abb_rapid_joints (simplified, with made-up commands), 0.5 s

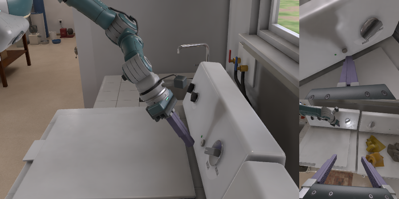R joints 47 40 -34 134 -106 88 12, 313 -47 309, 29 58 -76, 88 -48 -3, 80. L joints 21 47 -38 88 -163 72 69, 394 391 68, 38 41 -83, 63 -77 -10, 0. Torso joints 631. Camera 963 -50 496, -79 46 -40, 51 86 -3
T_ROB_R: MoveAbsJ [47.3,40.3,-34.4,134.0,-106.3,88.3,11.8], v10, fine, tool0;
T_ROB_R: g_MoveTo 80.0;
T_ROB_L: MoveAbsJ [21.3,47.1,-37.9,87.6,-163.1,71.7,68.6], v10, fine, tool0;
T_ROB_L: g_MoveTo 0.0;
Set_torso [631.3];

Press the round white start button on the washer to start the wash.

T_ROB_R: MoveAbsJ [47.6,39.9,-34.6,133.6,-106.4,88.3,11.7], v10, fine, tool0;
T_ROB_L: MoveAbsJ [25.1,45.3,-38.0,76.0,-161.3,64.4,63.1], v100, fine, tool0;
T_ROB_L: g_MoveTo 0.3;
